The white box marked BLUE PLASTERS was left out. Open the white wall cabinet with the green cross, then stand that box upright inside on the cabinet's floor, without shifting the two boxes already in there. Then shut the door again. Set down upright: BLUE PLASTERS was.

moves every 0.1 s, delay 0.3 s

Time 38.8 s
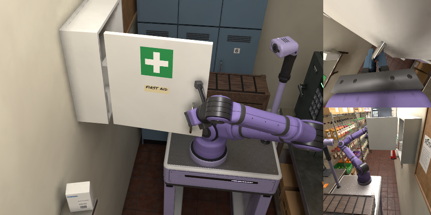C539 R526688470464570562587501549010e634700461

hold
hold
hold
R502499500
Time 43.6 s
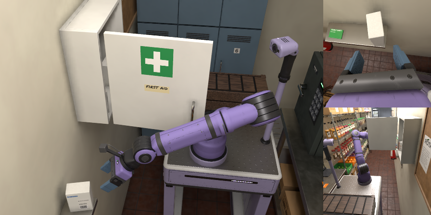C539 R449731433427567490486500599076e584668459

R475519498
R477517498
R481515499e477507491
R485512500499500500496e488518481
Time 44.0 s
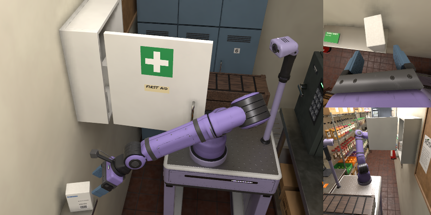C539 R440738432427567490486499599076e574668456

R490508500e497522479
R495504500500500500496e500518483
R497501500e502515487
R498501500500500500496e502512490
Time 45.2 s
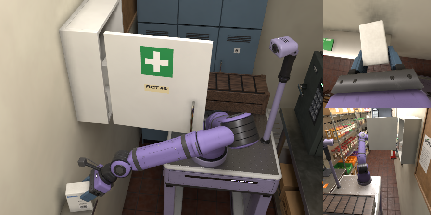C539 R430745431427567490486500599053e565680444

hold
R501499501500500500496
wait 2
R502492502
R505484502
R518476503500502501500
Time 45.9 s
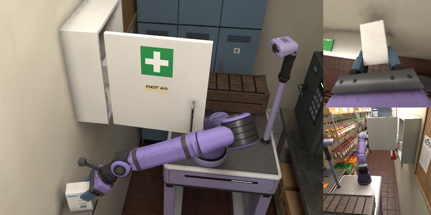C539 R430745431427567490486500599049e565680444

R531473504500504501500
R542472505500506500500e550516496
R546475507500507500500e553521496
R548477506500507500500e553524497
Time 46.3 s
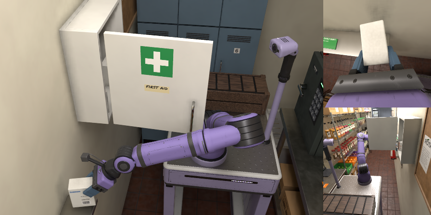C539 R435738431426567491488500599049e571680445

R548478506500507500500e551527499
R549478506500508500500
R549479506500508500500
R549479506500508500500
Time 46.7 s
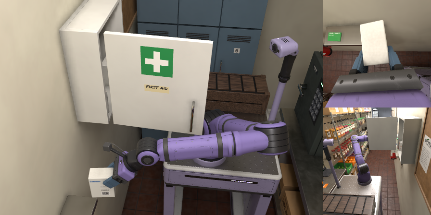C539 R455728434426567498498500600049e593687444

R549479507501508500500e540530506
R548479506501508500500e537530506
R549478505500508500500
R549478506500508500500e534510520
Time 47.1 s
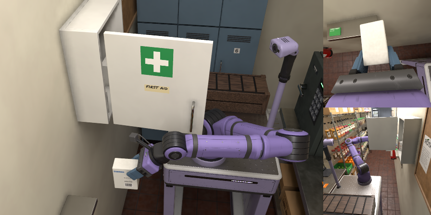C539 R480718436427568508511500599049e618701447

R548478507500508500500e531507522
R549476507500508500500e529504524
R548476508500508500500e527501525
R547476510500509499500e524503523
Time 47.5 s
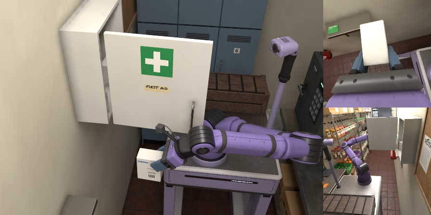C539 R498710438428568515521500598049e629707452

R547477512500509499500e522497526
R547476514500509500500e521499526
R546476516500509500500e518503521
R545477517500510499500e516496526
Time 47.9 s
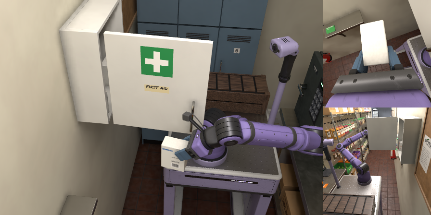C539 R519700442431568524533500594049e641708463

R545476520500511499500e515495526
R543476524500511499500e513502518
R541476526500511499500e512498522
R537477531500511499500e511490529
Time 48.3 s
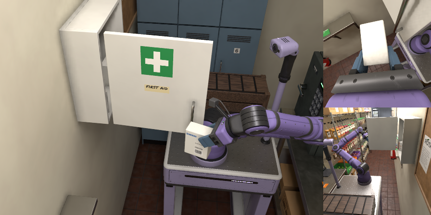C539 R540689449435569533546500589049e650707475

R533477538500511499500
R521481544500511500500
R509484549500510500500
R495489550501507500500
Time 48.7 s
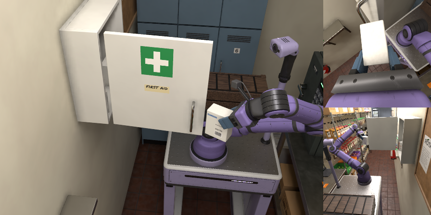C539 R557680461442570543560500580049e656705486

R483494550501505500500e500492508
R474498548501504501500
R469500546501503501500
R468501544
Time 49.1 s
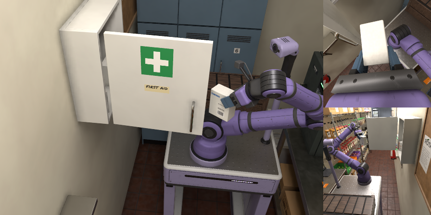C539 R559674482448569550569500572049e658704494

R466502542501501501500
R465503541e490483501
R468504537501500501500
R476503528501500501500
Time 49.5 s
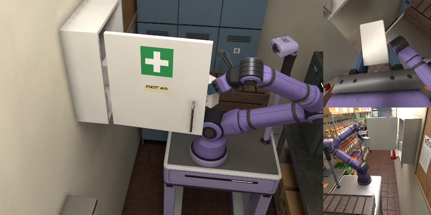C539 R546674501449569552572500570049e656698497

R485501518501500501500
R492500509
hold
hold
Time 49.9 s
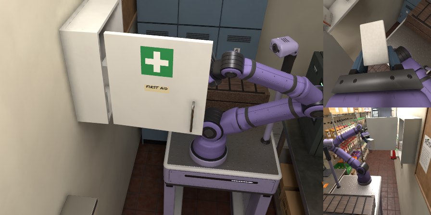C539 R534676515449568553572500569049e652690498

hold
R500499502
R499499502
R493501504500497500500
R484502507500494500500
R471504511500489500500
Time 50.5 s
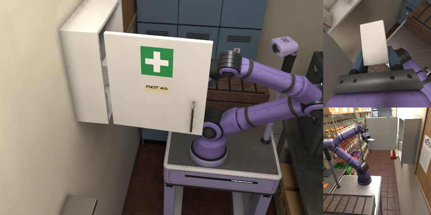C539 R533676516449567553572500569049e651689498

R459507515500485500500e487472526
R453509517500482500500e483468531
R451510517500481500500e479465535
R451510517500481501500e475465537
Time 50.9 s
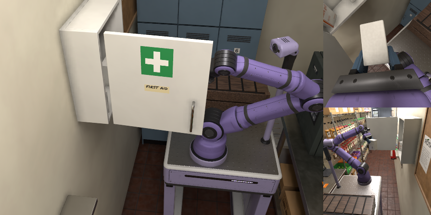C539 R526677518444567549565500576049e649684503

R450511518500481501500e470465538
R451511516500482500500e466466534
R451511515500483500500e462469520
R454509514500486500500e462473504
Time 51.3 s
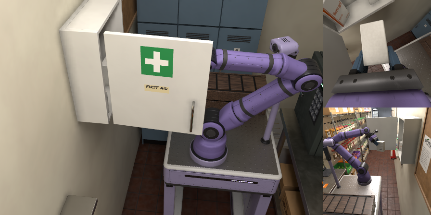C539 R504682525433567531542500591049e640669518

R459507513500489501500e463477497
R463505510500493501500e464479500
R465503508500496501500e465481505
R467501506
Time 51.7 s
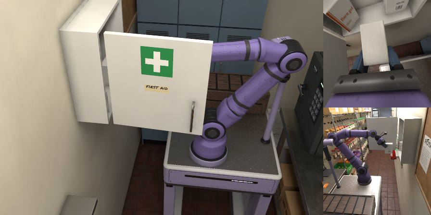C539 R483687531428568514519500598049e624655526

R467500505
R467501505
R468501506
R469500506
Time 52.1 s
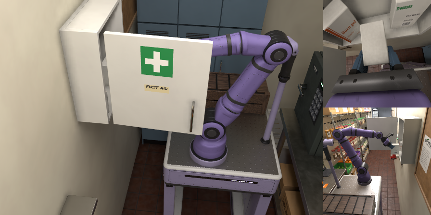C539 R466689534426567509511500599049e604645528

R470500505
R476501504
R484501503
R492503502
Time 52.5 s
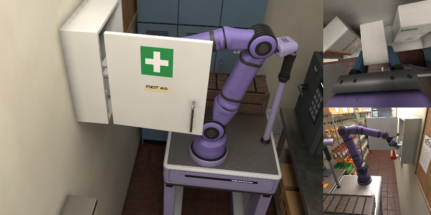C539 R453690536426567509511500599049e593641529

R497505501
R499503501
hold
hold
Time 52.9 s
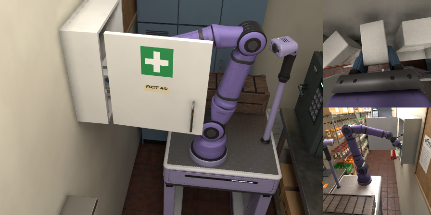C539 R445691537426567509511500599049e584639530

hold
R501499501499500500517
hold
R501499501500500500500
hold
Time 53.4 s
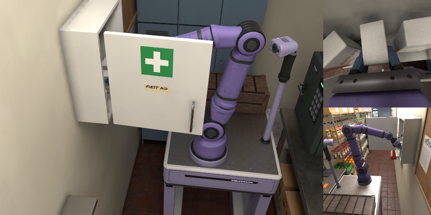C539 R444692537426567509511500599049e583639530

R504499501
R509497500
R517493499
R526489498
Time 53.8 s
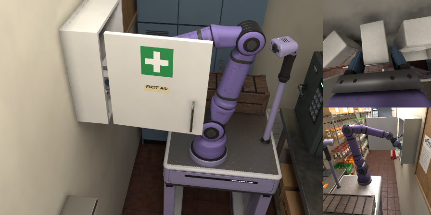C539 R444692536426567509511500599066e583639530

R534486497e536510494
R539485496
R540485496
R538486497
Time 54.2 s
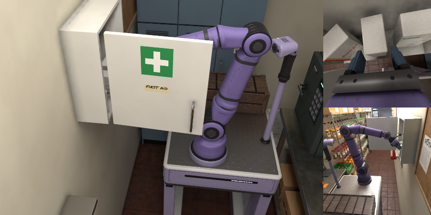C539 R451689536426567508511500599066e591640530

R531488498
R521492499
R511495500
hold
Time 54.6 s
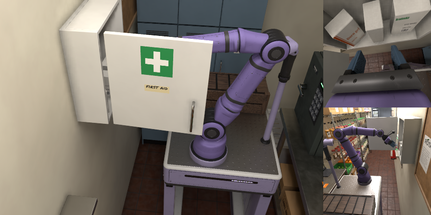C539 R468683534426567508511500599066e609647528

R501499501
hold
hold
R506499498500501499490
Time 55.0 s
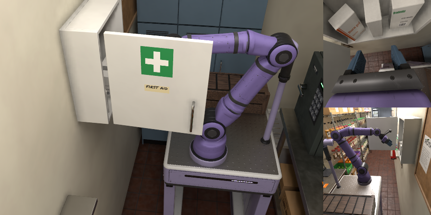C539 R474681533426567508511500599066e615650528

R515498495500502499460
R528497489500503499460
R538496484499504498464e533522485
R544495481499505498500e536527482
R546495481500505498500e536529484
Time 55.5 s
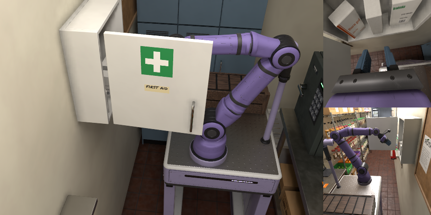C539 R479680531427568510513500599025e618651527

R546495480500505498500e534530486
R546495479499505498500e532531486
R545496479499505498500e530532486
R546496478499506498500
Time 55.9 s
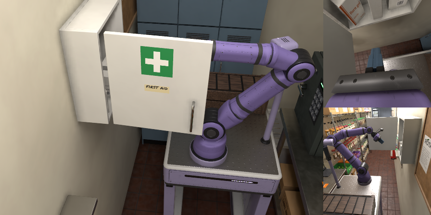C539 R498678523430570515521500598000e633663520

R546496477499506498500
R543496476499506498500
R542496474499506498500e518529485
R541496472499506498500e515528483
